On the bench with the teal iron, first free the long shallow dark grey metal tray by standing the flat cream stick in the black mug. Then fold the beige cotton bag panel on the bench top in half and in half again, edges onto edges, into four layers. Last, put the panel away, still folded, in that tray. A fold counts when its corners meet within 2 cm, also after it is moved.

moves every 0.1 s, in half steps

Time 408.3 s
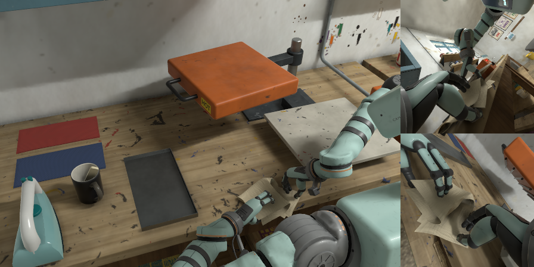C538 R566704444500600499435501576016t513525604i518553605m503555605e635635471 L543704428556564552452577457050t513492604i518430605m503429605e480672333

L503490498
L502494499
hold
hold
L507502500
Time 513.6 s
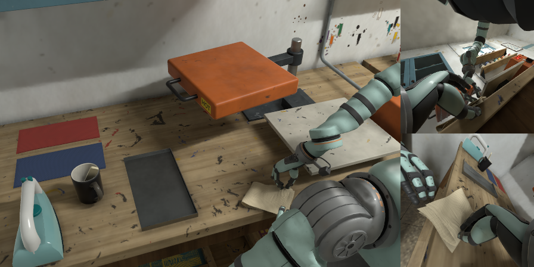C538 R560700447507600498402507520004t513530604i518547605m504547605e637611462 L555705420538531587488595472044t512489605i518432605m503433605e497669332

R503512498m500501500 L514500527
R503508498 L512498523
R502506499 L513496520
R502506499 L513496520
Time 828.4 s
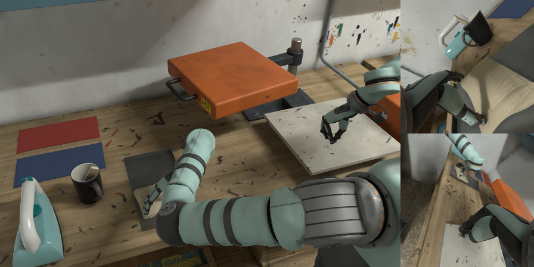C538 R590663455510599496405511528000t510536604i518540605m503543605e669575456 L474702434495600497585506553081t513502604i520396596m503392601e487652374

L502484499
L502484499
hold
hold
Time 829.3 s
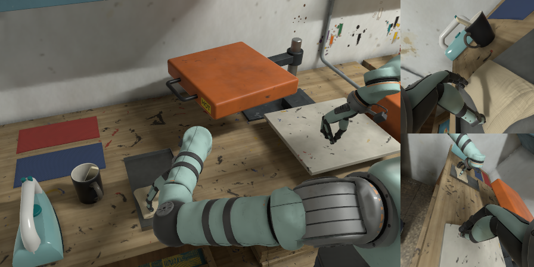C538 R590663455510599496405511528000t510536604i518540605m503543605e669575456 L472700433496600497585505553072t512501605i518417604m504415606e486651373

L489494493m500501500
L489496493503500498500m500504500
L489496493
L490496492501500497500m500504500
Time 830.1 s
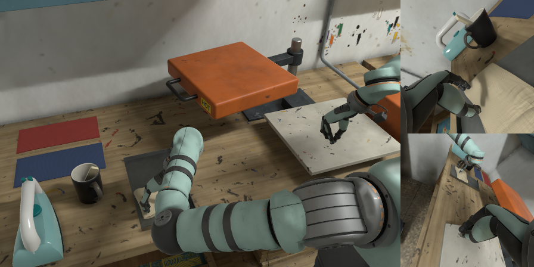C538 R590663455510599497405511528000t509536604i518540605m503543605e669575456 L468699432500600500585500553046t513485605i517431606m504423606e485653370

hold
hold
L504496500500494500500t500498500i500500499m500503500
L505494504498490501500t500495500i500503500m500505500
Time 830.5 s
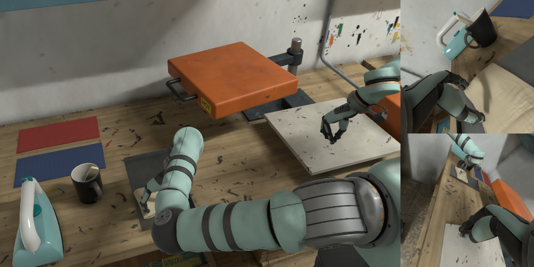C538 R590663455510599497405511528000t509536604i518540605m503543605e669575456 L468699432500600500584500555064t513498604i517422606m504422606e485653370

L506494506498490501500i500504500
L506496506498490501500t500495500i500505500m500505500
L506496506498490501500t500496500m500505500
L507496503497490499500t500496500i500504500m500505500
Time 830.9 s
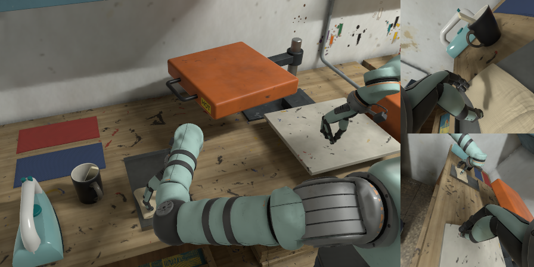C538 R590663455510599497405511528000t509536604i518540605m503543605e669575456 L469699433499600498580502561053t513493605i517426605m504427606e486651374

L505494504499490498500t500496500i500505500m500505500
L506496506500490500500t500496500i500505500m500505500
L506496506498490501500t500496500i500505500m500505500
L506496506498490501500t500496500i500505500m500506500
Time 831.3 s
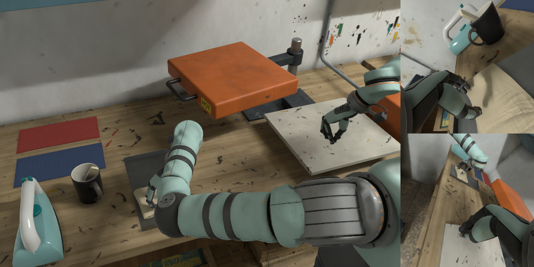C538 R590663455510599497405511528000t509536604i518540605m503543605e669575456 L470699435500600497574502567042t513488605i517432605m504434606e486649378

L506494506498490501500t500496500i500505500m500506500
L507494503498490501500t500496500i501505500m500506500
L507496503497490499500t499496500i501505500m500506500
L505496504497490499500t499496500i500505500m500506500
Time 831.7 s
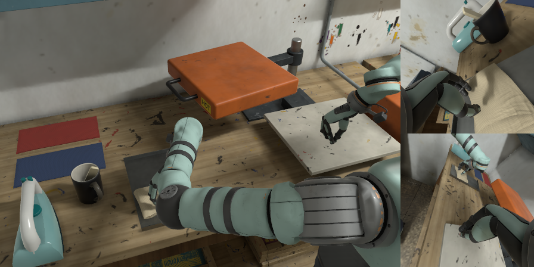C538 R590663455510599497405511528000t509536604i518540605m503543605e669575456 L471699436500600495568504573031t513483605i518438605m504442606e487647382

L506496506498490501500t500496500i500505500m500506500
L506496506500488500500t500495500i500505500m500506500
L506496506500490500500t500495500i500505500m500506500
L505500504498490501500t500495500i500505500m500506500
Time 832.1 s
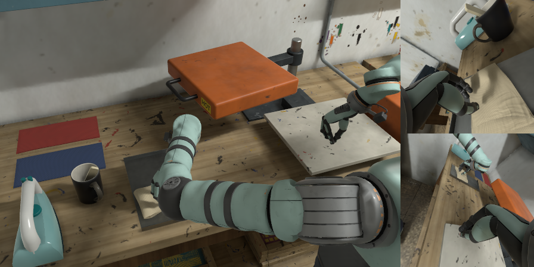C538 R590663455510599497405511528000t509536604i518540605m503543605e669575456 L472699437500600494562505578019t513478605i518444605m504449606e488645385

L505500504498490501500t500495500i500505500m500506500
L505500504498490501500t500495500i500506500m500506499
L506498506498490501500t500495500i500506500m500506499
L506498506498490501500t500495500i500506500
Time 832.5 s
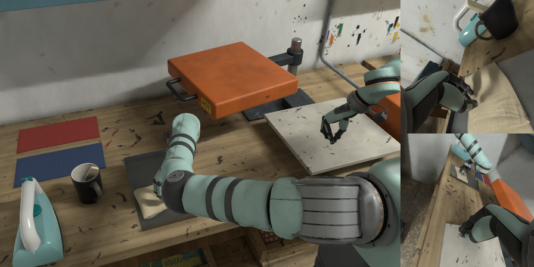C538 R590663455510599497405511528000t509536604i518540605m503543605e669575456 L472700439500600492555506583006t513473605i518451606m504456605e490644389

L505500504499490498500t500495500i500506500
L505500504499490498500t500494500i500506500
L508500505498490501500t500494499
L507500503498490501500t500497499
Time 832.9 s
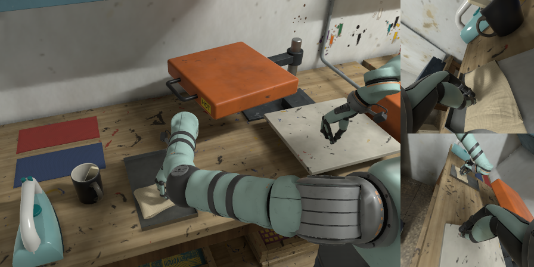C538 R590663455510599497405511528000t509536604i518540605m503543605e669575456 L473701440501600491549507587000t513467605i518457606m504458605e492644393

L503498501t500494498i499505498m500502499
Lt500495499i499503499m500501500
hold
hold
Li500502499
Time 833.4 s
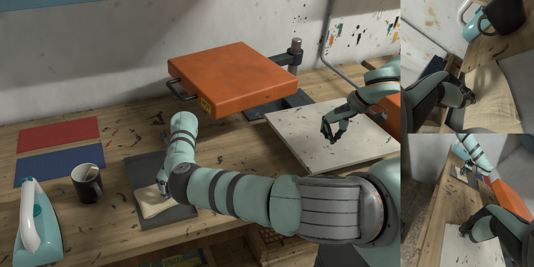C538 R590663455510599497405511528000t509536604i518540605m503543605e669575456 L473701440502600491547508588000t512466605i517458605m504459605e492644394

Lt501496498
Lt501497499
Lt501496499
Lt501494498
Lt501495499
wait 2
Lt501496498i501499500
Lt501497498
Lt501496498
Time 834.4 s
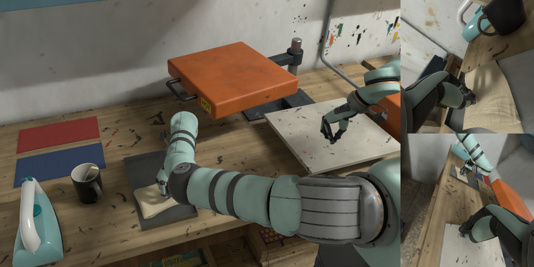C538 R590663455510599497405511528000t509536604i518540605m503543605e669575456 L473701441502600491547508588000t512467604i518460605m504459605e492644394

Lt501495499i500500499
Lt501495499
L502498499
L502500499502500499500t501496499i500499500
L503502498502500496500
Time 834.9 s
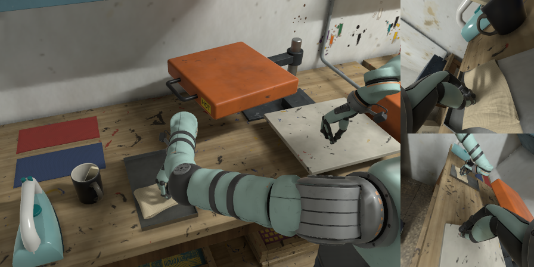C538 R590663455510599497405511528000t509536604i518540605m503543605e669575456 L473701441503600491547507588000t512467605i518460605m504459605e493644394

L502502496
L501500497502500499500
L502500499503500498500
L502502499502500496500t501494498i500502499m500503499
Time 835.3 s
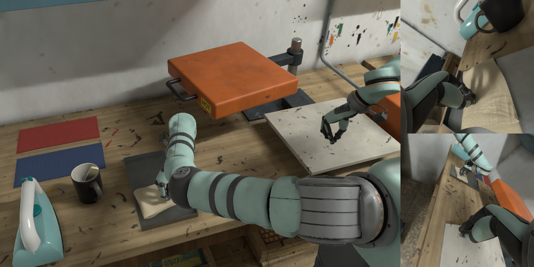C538 R590663455510599497405511528000t509536604i518540605m503543605e669575456 L473703441505600493547504588000t512467605i518460605m504459605e493646393

L501502497t501490496i499505497m500505498
L500500496499506498500t502488495i499506497
L498498497497512499500
L496498498497516499500t503489496
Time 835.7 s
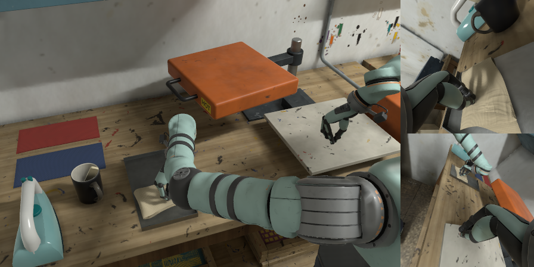C538 R590663455510599497405511528000t509536604i518540605m503543605e669575456 L473703440506599491552505585000t510466604i518462604m503461605e493646392

L496498498496520498500t503488497i499505498
L496498498494522499500
L496498498494522499500
L493498497494520499500
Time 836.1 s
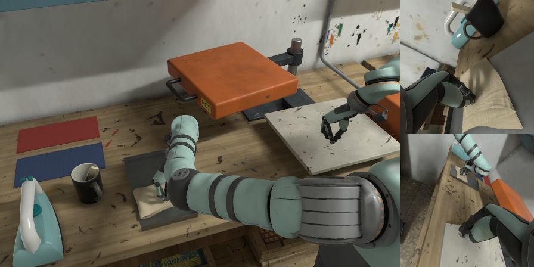C538 R590663455510599497405511528000t509536604i518540605m503543605e669575456 L472703440506599487565507575000t510465605i517461604m503460605e492646391

L493498497496520500500
L494498499496522500500t503488496m501504498
L496498498496522500500
L495498496496522500500e502512492
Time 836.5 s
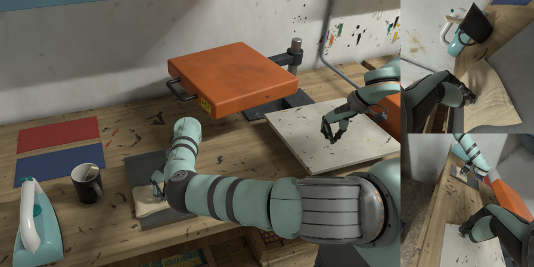C538 R590663455510599497405511528000t509536604i518540605m503543605e669575456 L470703440503598482577509563000t511465605i517461604m504460605e491646390

L496498498496522500500
L496498498496522500500
L496498498494522501500
L496498498494522501500
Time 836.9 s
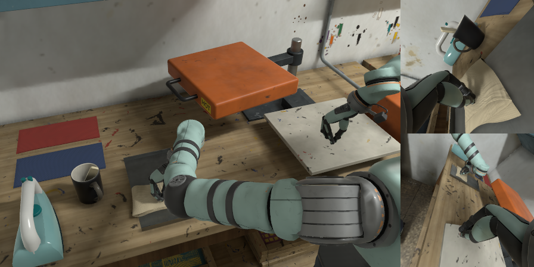C538 R590663455510599496405511528000t509536604i518540605m503543605e669575456 L469703440499598478587512549000t511465605i517461604m504460605e490647388

L496498498496522500500
L498498497496520500500e501514490
L498498497496520500500
L497498499495522503500
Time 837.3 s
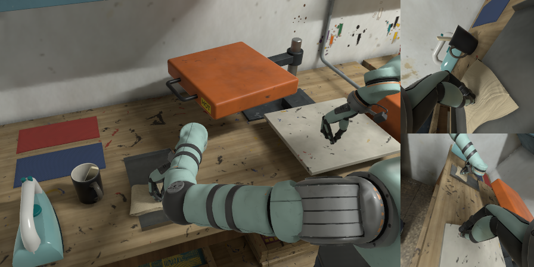C538 R590663455510599496405511528000t509536604i518540605m503543605e669575456 L468703440496597475593513536000t511465605i517461604m504460605e490649385

L497498499495522503500
L498498497497522502500
L498498497497522502500
L499498498497518502500
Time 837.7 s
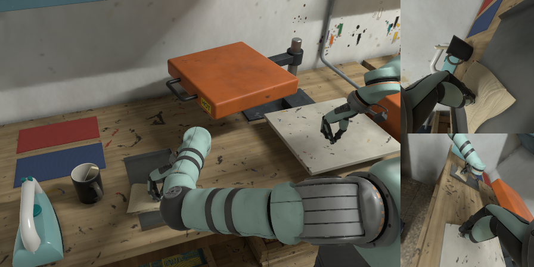C538 R590663455510599497405511528000t509536604i518540605m503543605e669575456 L467703440489596473597516517000t511465605i517461604m504460605e489650382

L499498498497516502500
hold
hold
L502498499498508501500
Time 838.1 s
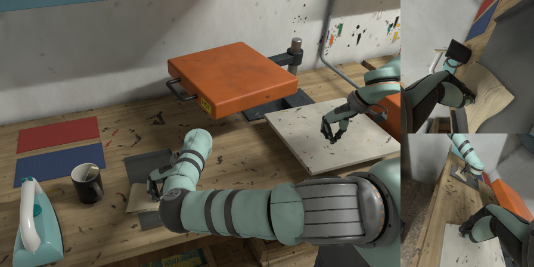C538 R590663455510599497405511528000t509536604i518540605m503543605e669575456 L467703440487595472598517510000t511465605i517461604m504460605e488650381

L502498499497518502500
L502498499498522504500e501514483
L502500499498522504500
L502498499498522504500e504522479
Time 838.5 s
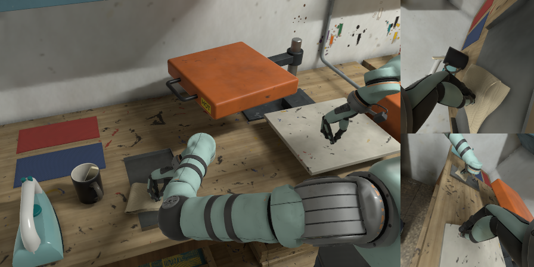C538 R590663455510599497405511528000t509536604i518540605m503543605e669575456 L466703440481594473598519496000t511465605i517461604m504460605e488652377

L502498499498524504500
L502500499499524503500
L502498499499522503500
L503498498499522506500
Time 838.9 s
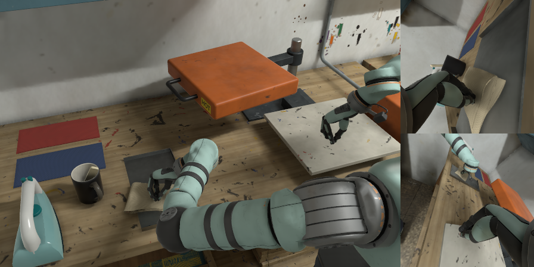C538 R590663455510599497405511528000t509536604i518540605m503543605e669575456 L466703440473593476595522476000t511465605i517461604m504460605e487655372

L503498498499524506500
L502498499498524504500
L502500499499524503500
L502498499500524504500
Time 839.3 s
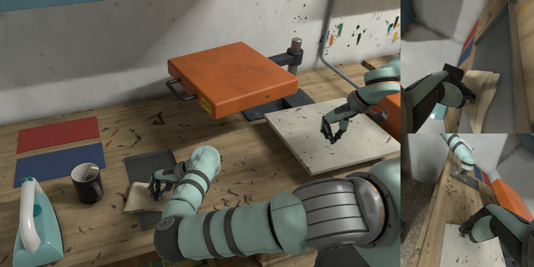C538 R590663455510599497405511528000t509536604i518540605m503543605e669575456 L466703440466592481588524459000t511465605i517461604m504460605e486656367

L501498497500522504500
L501498497500522504500
L502498499500524504500
L502498499500524504500
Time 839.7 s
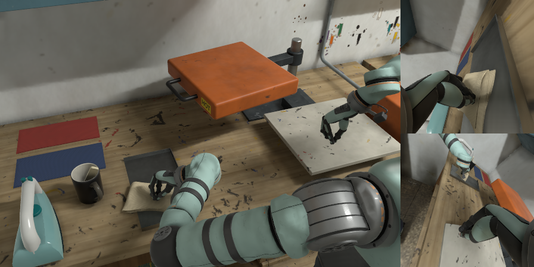C538 R590663455510599497405511528000t509536604i518540605m503543605e669575456 L466703440460591486580527446000t511465605i517461604m504460605e485656361

L502498496500522504500
L502498496500522504500
L501498497500524504500
L502498499500524504500
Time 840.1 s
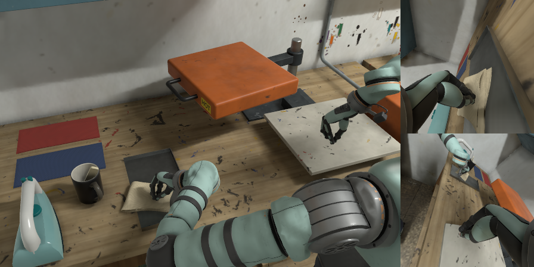C538 R590663455510599497405511528000t509536604i518540605m503543605e669575456 L466703440455589495566529431000t511465605i517461604m504460605e484655355

L502500499500522504500
L501498497502522503500
L501498497502524503500
L501498497503524505500
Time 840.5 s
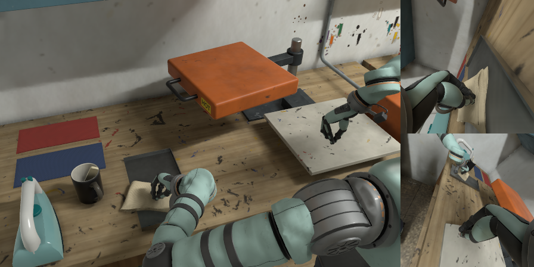C538 R590663455510599497405511528000t509536604i518540605m503543605e669575456 L466703440452588504551532420000t511465605i517461604m504460606e483653350

L501498497503522505500
L501498497502522503500
L501498497502524503500e492480484
L502498499502522503500
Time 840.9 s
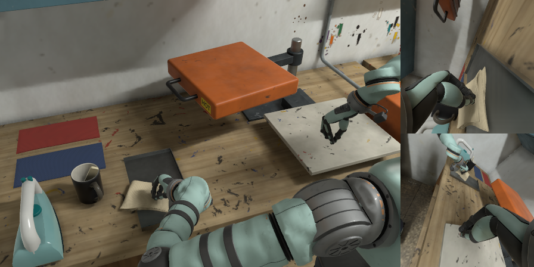C538 R590663455510599497405511528000t509536604i518540605m503543605e669575456 L466703440451586514536535413000t511465605i517461604m504460606e482650345

L502498499501516502500
L501498497501508502500
hold
hold
